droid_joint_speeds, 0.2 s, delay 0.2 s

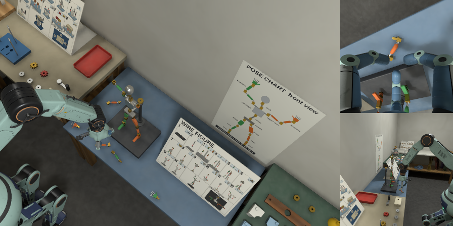R joints 24 37 103 8 31 -63, 422 -201 730, -1 0 -100, 84 54 -1, 29, tips 0 -22 132, 20 11 133, -19 11 132. Torso joints 186. Base. Camera 63 -682 2192, 41 18 -89, 56 -82 9

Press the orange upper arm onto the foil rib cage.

[-0.01, 0.20, -0.04, 0.03, -0.15, 0.00, 0.80, 0.000, 0.000, 0.000, 0.000, 0.000, 0.000, 0.000, 0.000, 0.000, 0.000, 0.000, 0.000, 0.00]
